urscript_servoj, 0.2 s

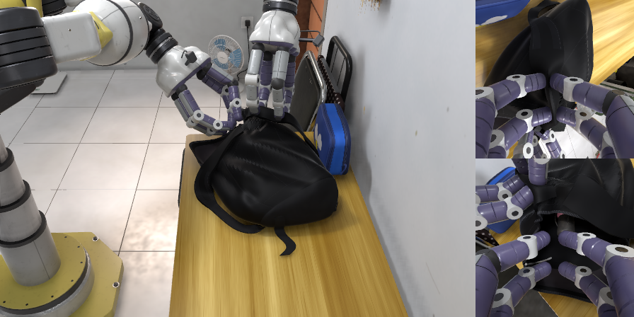R joints 107 -13 -103 93 -121 92 48, 695 218 96, 76 -8 -65, -36 -88 -31, 12, tips 29 -19 234, 29 19 234, -29 18 234, -29 -19 235. L joints 103 43 -94 87 -60 67 -46, 812 193 168, 11 -56 -82, 3 -82 57, 2, tips 29 3 228, 29 -25 228, -29 -15 222, -29 13 223. Torso joints 451. Camera 1090 -690 741, -30 73 -61, 93 38 0
servoj([1.8617, -0.2271, -1.8035, 1.6186, -2.1163, 1.6022, 0.8394]) # right
rq_move(240) # right
set_thumb([0.029, -0.019, 0.234]) # right
set_index([0.029, 0.019, 0.234]) # right
set_middle([-0.029, 0.018, 0.234]) # right
set_ring([-0.029, -0.019, 0.235]) # right
servoj([1.7951, 0.7567, -1.6370, 1.5162, -1.0519, 1.1683, -0.8030]) # left
rq_move(253) # left
set_thumb([0.029, 0.003, 0.228]) # left
set_index([0.029, -0.025, 0.228]) # left
set_middle([-0.029, -0.015, 0.222]) # left
set_ring([-0.029, 0.013, 0.223]) # left
set_torso([0.451])

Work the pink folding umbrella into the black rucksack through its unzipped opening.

servoj([1.8849, -0.2017, -1.7246, 1.6283, -1.9935, 1.6455, 0.7731]) # right
rq_move(239) # right
set_thumb([0.029, -0.020, 0.235]) # right
set_index([0.029, 0.018, 0.234]) # right
set_ring([-0.029, -0.018, 0.235]) # right
servoj([1.8090, 0.7483, -1.6557, 1.5276, -1.0826, 1.1730, -0.7738]) # left
rq_move(255) # left
set_thumb([0.029, -0.010, 0.221]) # left
set_index([0.029, -0.009, 0.223]) # left
set_middle([-0.029, 0.000, 0.215]) # left
set_ring([-0.029, -0.002, 0.216]) # left
